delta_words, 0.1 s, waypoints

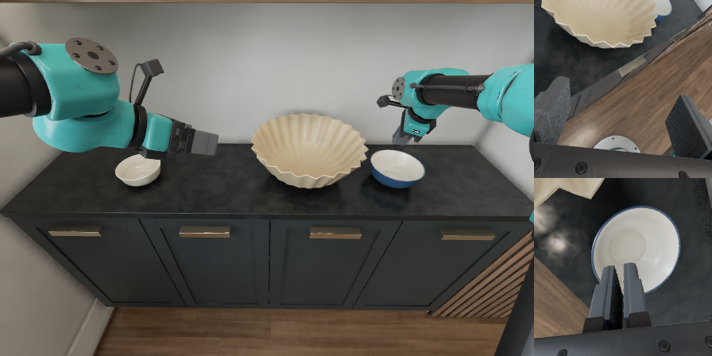R 400 405 632, -5 94 34, 35 -30 89, 7. L -138 262 409, 69 52 50, 67 -22 -71, 94. Camera 613, 0 67 75, 100 0 0

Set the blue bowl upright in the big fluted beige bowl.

R right 23 down 47 near 28 open 27 L right 0
